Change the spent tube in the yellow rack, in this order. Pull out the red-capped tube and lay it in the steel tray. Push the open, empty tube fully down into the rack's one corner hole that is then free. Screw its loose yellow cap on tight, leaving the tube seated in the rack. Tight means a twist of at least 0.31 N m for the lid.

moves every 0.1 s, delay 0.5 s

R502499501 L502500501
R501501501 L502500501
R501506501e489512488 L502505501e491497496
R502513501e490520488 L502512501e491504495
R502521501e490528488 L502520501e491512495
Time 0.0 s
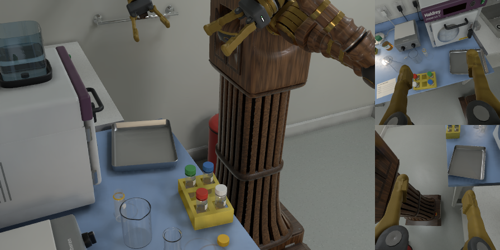C532 R468627599542557429410535474100e480551694 L514594492420556477468492594100e620607486

R502528501e489534488 L502527501e492518496
R501533501e487537487 L502532501e493522497
R501532501e487537488 L502532500e493521497
R501530501e488535488 L502529500e493520496
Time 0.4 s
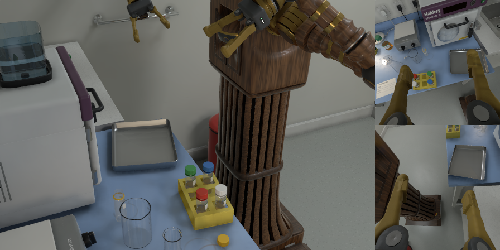C532 R468629599542557429410535474100e479552694 L514595492420556477468492594100e620609486

R501528501e489533488 L502527501e492518496
R502526502e490532488 L502525501e491517495
R502526501e491532488 L502525501e492516496
R502526501e491533488 L502525501e491517495
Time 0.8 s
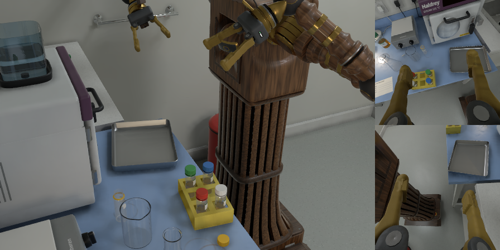C532 R468639599542557429410535474100e479562694 L514605492420556477468492594100e620618487

R501527501e491534488 L502526501e492518495
R501528501e490535489 L502528501e491520495
R501527501e491534489 L502527501e491519496
R501527501e491534489 L502527501e491520496
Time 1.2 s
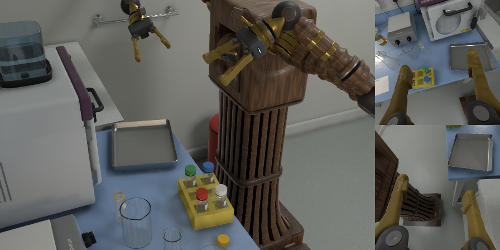C532 R468648599542557429410535474100e478571694 L514614492420556477468492594100e620627487

R501525501e492532489 L502524501e491518495
R502520501e494529490 L502519500e489515494
R502512501 L502512500
hold
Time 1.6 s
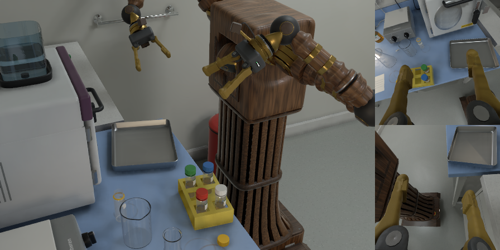C532 R468657599542557429410535474100e478580694 L514623492420556477468492594100e620636487

L502501501
hold
hold
L502503493500498499494
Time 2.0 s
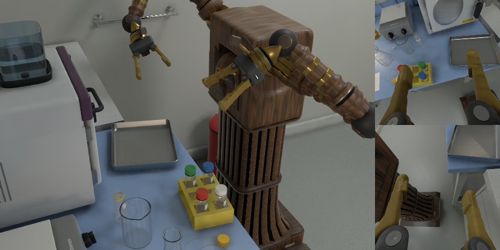C532 R468664599542557429410535474100e479588694 L514630492420556477468492594100e619643486

L502508483500496499480
R501500501 L502516468500492497500
L502522456500489496478
L502527446500486495500
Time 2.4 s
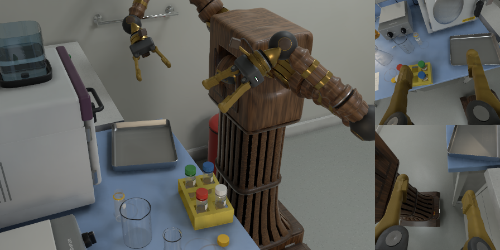C532 R468664599542557429410535474100e479588694 L514631492420556477468492594100e619644486

L502531441499485495480
L501534439499484495500
L501536439499484495489
L498537442499484496500
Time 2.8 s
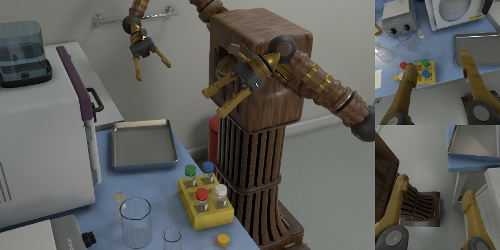C532 R468664599542557429410535474100e479588694 L514635483424558472461493592070e620645487

L496537447499485496500
L496533457498487497500
L496526469498490498500
L498516482
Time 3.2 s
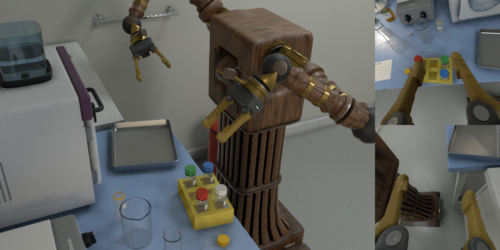C532 R468664599542557429410535474100e479588694 L514646464433562460446496584043e621647487

L500508492499497499500
hold
L501499500500499500500
hold
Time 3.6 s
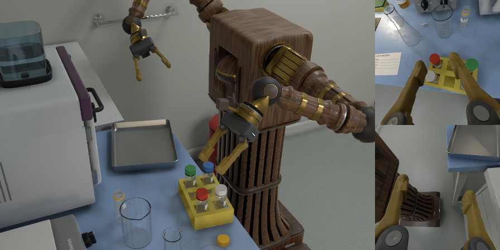C532 R468664599542557429410535474100e479588694 L512657449442564450434499575043e619645486

hold
L499505499
L497512497
L494519494
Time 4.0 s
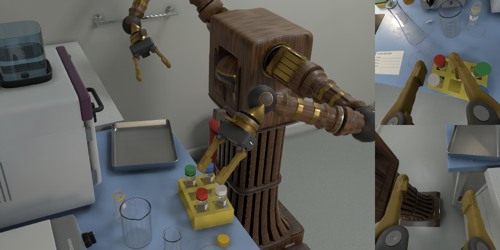C532 R468664599542557429410535474100e479588694 L512659447444564448432500574043e618644486

L492523493
L491522492
L492520492501500500500
L493516493
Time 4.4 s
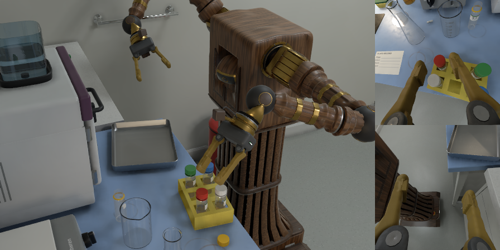C532 R468664599542557429410535474100e479588694 L511660446444564448432500573043e618644486

L494513494
L497509496500500500500
hold
L501501500
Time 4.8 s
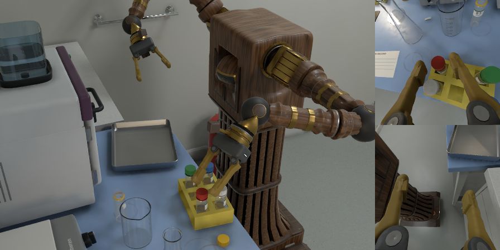C532 R468664599542557429410535474100e479588694 L508667444444564448432500573043e616643485

L501499501500500500460
L501499501500500500460
L502499501500500500460
hold
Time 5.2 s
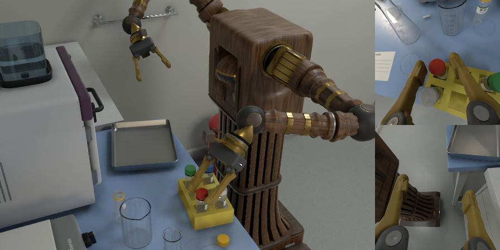C532 R468664599542557429410535474100e479588694 L506671442444565448432500573043e615643484

hold
hold
L501498500500500500470
hold
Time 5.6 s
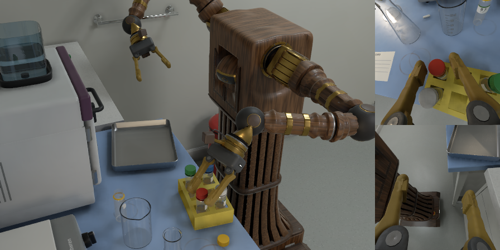C532 R468664599542557429410535474100e479588694 L506671442444565448432500573043e615642484

hold
L502499501
hold
hold
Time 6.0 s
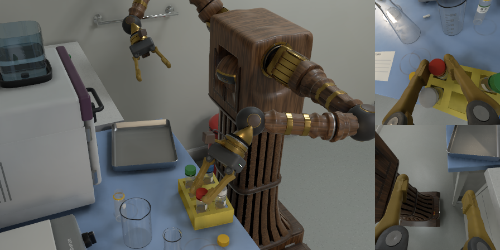C532 R468664599542557429410535474100e479588694 L506671442444565448432500573024e615643484

hold
hold
L503498502
hold
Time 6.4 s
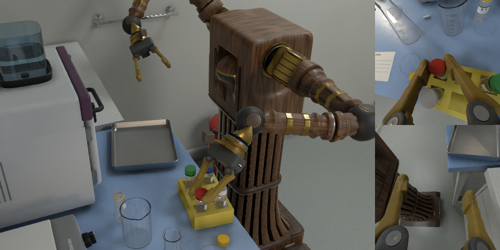C532 R468664599542557429410535474100e479588694 L506671442444565448432500573024e615642484

hold
hold
hold
L502490501
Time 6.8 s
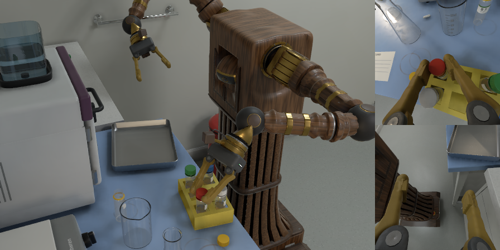C532 R468664599542557429410535474100e479588694 L506671442444565448432500573024e615643484

L502480501
L502467501
L501457502502499501500
L500449505510495505500
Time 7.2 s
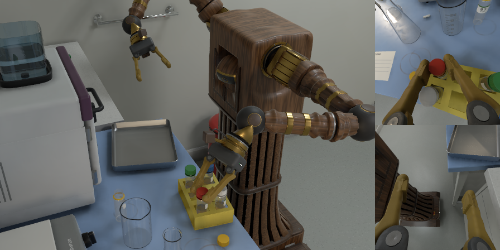C532 R468664599542557429410535474100e479588694 L506671442444565448432500573024e615643484

L498445510519491508500
L494447519526487510500
L489452529530485511500
L484464539531484511500
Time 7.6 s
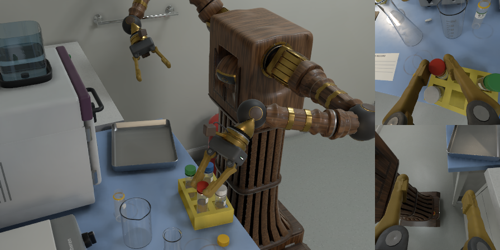C532 R468664599542557429410535474100e479588694 L506663442444565448432499573024e614642484

L481477546532483510500
L479491551532483509500
L477502554532482507500e467480496
L477512555533482506500
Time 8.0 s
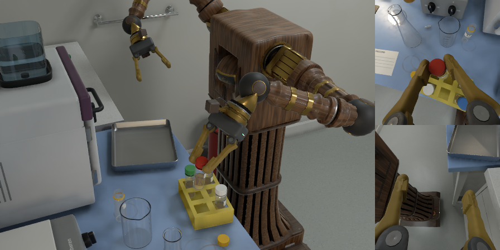C532 R468664599542557429410535474100e479588694 L504646447443570457425476561024e609635482

L477519555533481504500
L478523554533481503500
L479526553532480502500
L479529551532480500500
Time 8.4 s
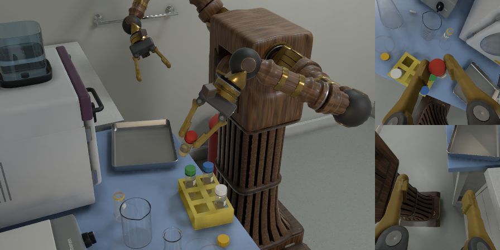C532 R468664599542557429410535474100e479588694 L497641462442576472419451533024e602629481

L480531550532480499500
L480534549532479497500
L481535548532479496500e463500498
L482536547531479495500e461501499
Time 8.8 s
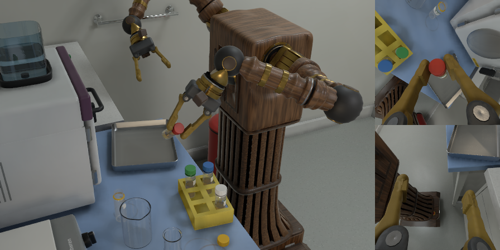C532 R468664599542557429410535474100e479588694 L489648479443581488419442496024e596626480

L482537546531479494500
L483538545530479493500
L483540543529480491500
L485540539526482491500
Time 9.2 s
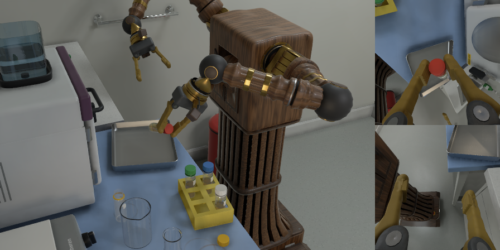C532 R468664599542557429410535474100e479588694 L482659494446584504423452459024e589625480

L487539533522484492500
L492534524516488494500
L495528517511492496500
L498522510
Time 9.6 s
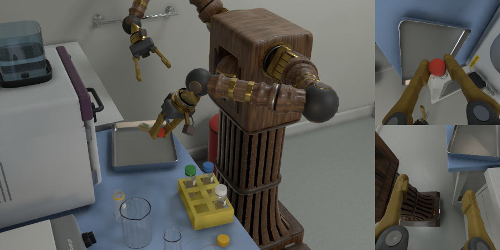C532 R468664599542557429410535474100e479588694 L476672508449584520433476430024e581626479

L500516505503498499500
hold
hold
hold
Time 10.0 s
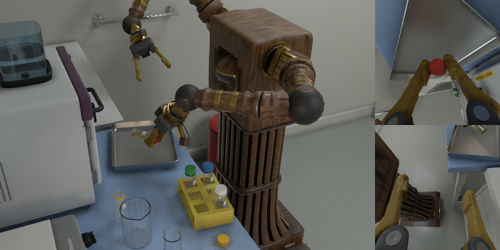C532 R468664599542557429410535474100e479588694 L472683517452582530443497418024e574628480

L502500501
hold
hold
L502499501500500500519
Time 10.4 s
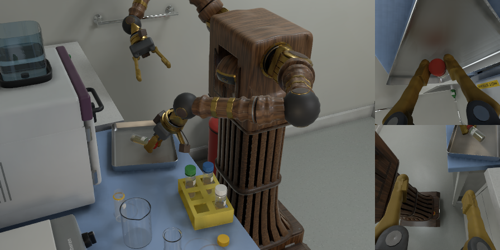C532 R468664599542557429410535474100e479588694 L471687518452582532445500417024e572629480

hold
hold
hold
L502498501
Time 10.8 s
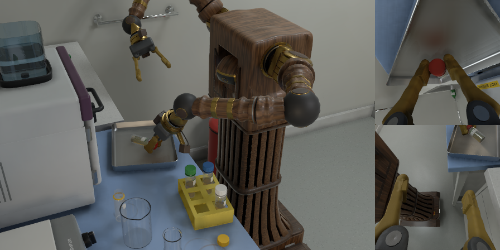C532 R468664599542557429410535474100e479588694 L471688518452582532445500417024e572629480

L505491499e491504501
L508482497
L513469493
L516458490499501500500
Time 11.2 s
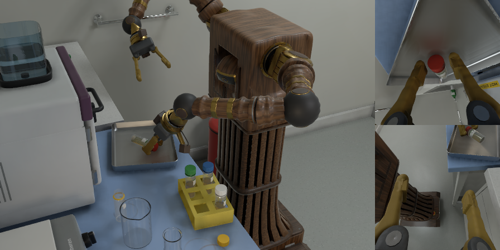C532 R468664599542557429410535474100e479588694 L471688518452582532445500417043e572629480

L515453482493504502500
L511455474487508503500
L504465467480513504500
L498476463474516505500
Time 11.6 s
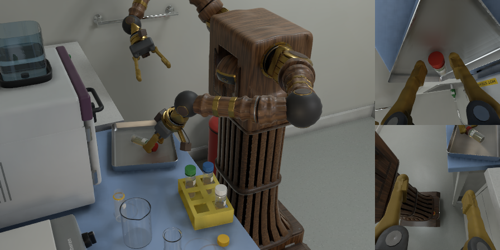C532 R468664599542557429410535474100e479588694 L473683517452582532445500417043e575629479

L493484461471518505500
L492488460470519504497e478492504
L491489459469519503497e477494504
L491490459469519501500
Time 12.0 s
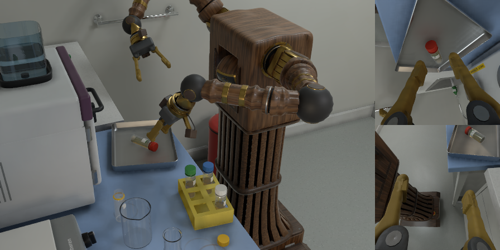C532 R468664599542557429410535474100e479588694 L476669510452584526439489421043e580625480

L491491460469519500500
L491491460469519498500
L491491460469520497500
L491491460469520495500
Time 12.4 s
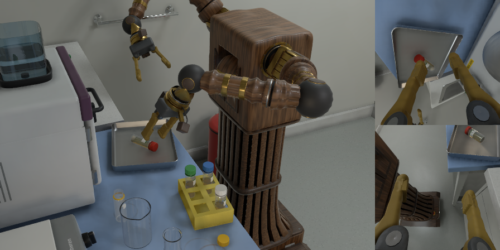C532 R468664599542557429410535474100e479588694 L474665497451587508426464443040e578622480

L491492460469519494500
L491492459469519492500e471495507
L491493459470518491500
L491494460470518489500
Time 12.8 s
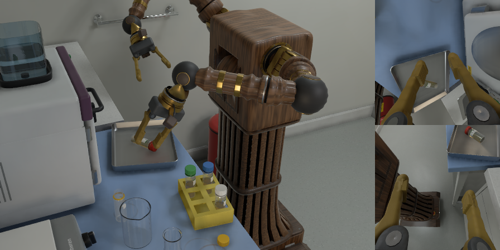C532 R468664599542557429410535474100e479588694 L470662484452587489416451475040e575620481

L491496461471518488500
L491498461471517487500
L491500462471516486500
L491503464473515485500e464502510
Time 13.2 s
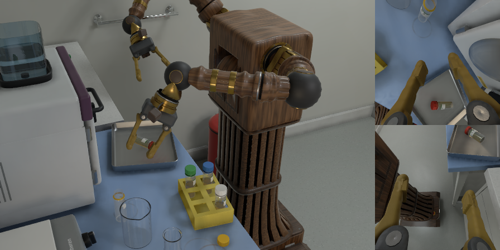C532 R468664599542557429410535474100e479588694 L467660470455584470411456510040e571617483

L493503471477513487500e467506508
L495504478483510489500e470506508
L498502487489506493500
hold
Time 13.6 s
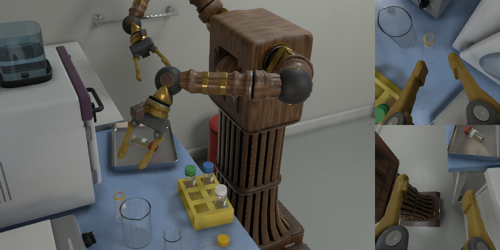C532 R468664599542557429410535474100e479588694 L463660457459578453411477539040e565615484

hold
hold
hold
hold
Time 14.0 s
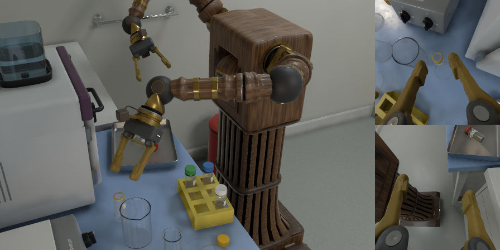C532 R468664599542557429410535474100e479588694 L461661449462572442415498553040e561616486

L501506499
L499512496
L498520493
L496523491500500501500
L496523491
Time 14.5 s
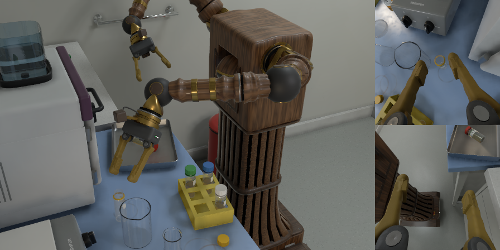C532 R468664599542557429410535474100e479588694 L460661448463571440415500553040e560615486

L496520491
L497517492
L498513493
L499509496
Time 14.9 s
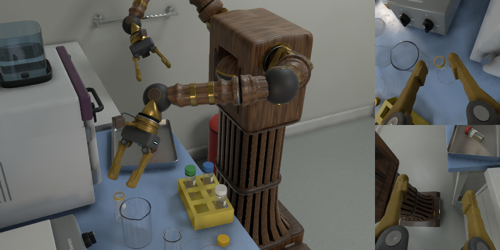C532 R468664599542557429410535474100e479588694 L459666446463571440415500553040e559617486

hold
L502501500
L503499501500500500460
L503499501
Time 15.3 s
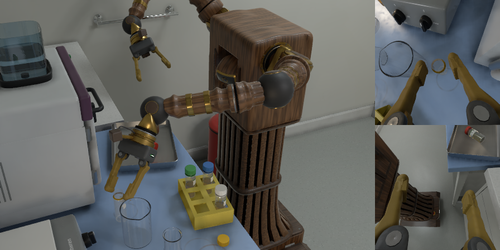C532 R468664599542557429410535474100e479588694 L457673443462571440415499553040e556620486

hold
hold
hold
hold
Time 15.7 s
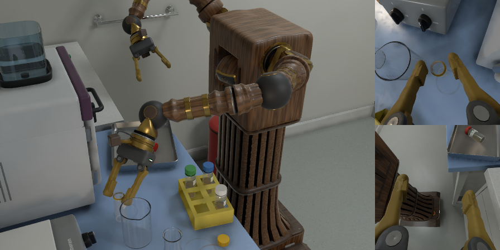C532 R468664599542557429410535474100e479588694 L457674442462571440415499553038e555620486

hold
hold
L503491501
L503482501500498500500e483502507
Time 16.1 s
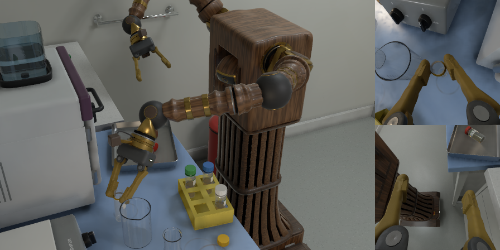C532 R468664599542557429410535474100e479588694 L457674442462571440415499553025e556620486

L505466501501493499500e478496511
L508454501502486499500e473490516
L514444502503480498500e469482521
L521441502503476498500e469480523
L533443501503474498500e476480520
L545451500502472499500e485482515
